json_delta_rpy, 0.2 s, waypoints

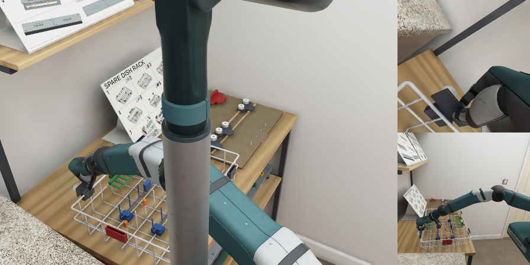R 241 782 131, 26 19 -95, -6 98 19, 0, tips 15 40 124, 16 55 126, 6 45 63. Base. Camera -344 -33 998, 67 45 -58, 56 -83 0

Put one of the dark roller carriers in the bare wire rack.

{"arm": {"position": {"x": -0.1, "y": -0.2, "z": 0.3}, "rotation": {"roll": 0.0, "pitch": -0.1, "yaw": -0.1}, "thumb": {"thumb_x": 0.0, "thumb_y": -2.0, "thumb_z": 0.0}, "index": {"index_x": 0.0, "index_y": 2.0, "index_z": 0.0}, "middle": {"middle_x": 0.0, "middle_y": -0.1, "middle_z": -0.2}}}
